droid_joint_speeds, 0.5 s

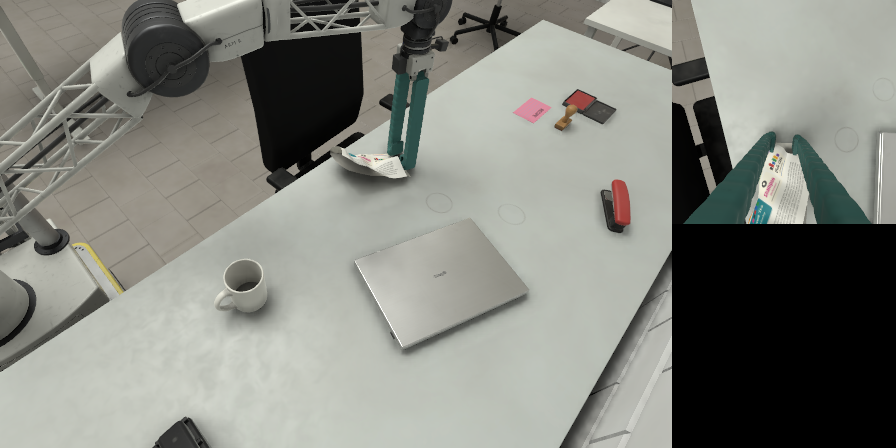R joints -69 55 39 -3 84 1, 498 1047 778, 7 1 -100, 92 -38 6, 43. Torso joints 185. Camera 943 307 1535, -41 45 -79, 70 71 4

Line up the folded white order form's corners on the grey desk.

[0.06, 0.00, 0.01, 0.17, -0.02, -0.08, 0.77, 0.000]
